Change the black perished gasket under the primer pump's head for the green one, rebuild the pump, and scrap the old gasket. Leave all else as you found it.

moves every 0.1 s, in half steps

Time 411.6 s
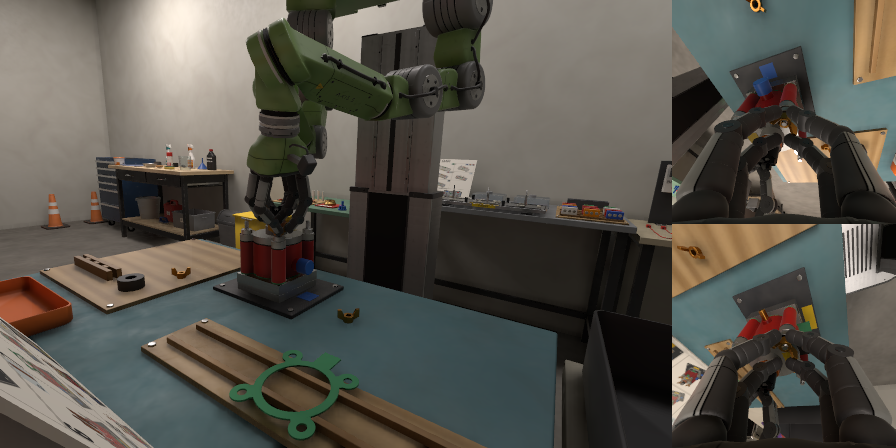C511 R472528418505597475572514568003t519490647i518510646m482509646r482490646e482491507 L478528390495597526427514433004t519510646i518490647m482491646r482508646e538468426

R501502503494382532500 L502502501504382468500r500504501
R499502502494382532500 L502502501506382468500r500504502
R499500502492382531500 L501500503506382468500
R499500502492382531500m500502501 L502500501506382468500r500503501
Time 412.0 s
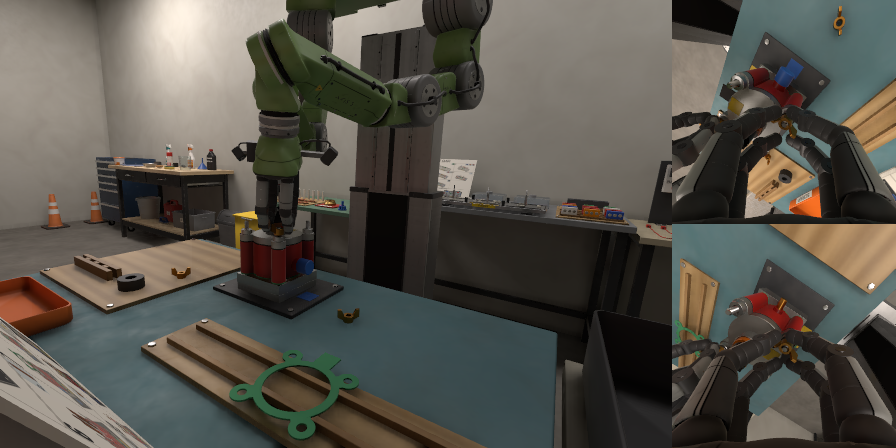C511 R472529419506597475492526596003t519490647i518510646m482509646r482490646e482488508 L478528390495597525508525404004t519510646i518490647m482491646r482510647e538473427

R499500502494382532500 L501500503506382470500
R499498502494382532500m500502501 L501498503506382470500
R499498502492380531500 L501498503506382468500
R501496503493396527500e501482504 L500496500507396473500e497506497
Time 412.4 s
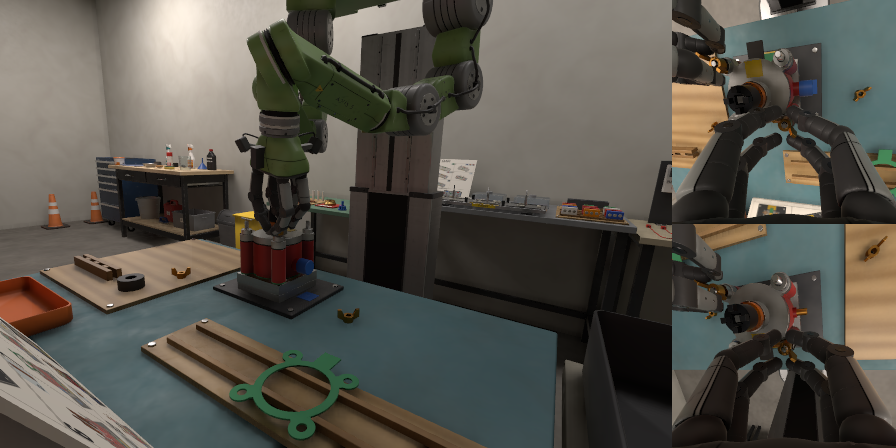C511 R472528419505597475418519554003t519490647i518510646m482509646r482490646e482486508 L478528390495597525582518445004t519510646i518490647m482491646r482511647e538477426

R500480506498476506500m500503501 L501480496502476494500
R499464510503564484500 L503462490496564518500r500500501
R499470510505610472500m500501500 L504470495494610530500r500499500
R503486505506618468500m500499500 L502488501494618530500r500498499
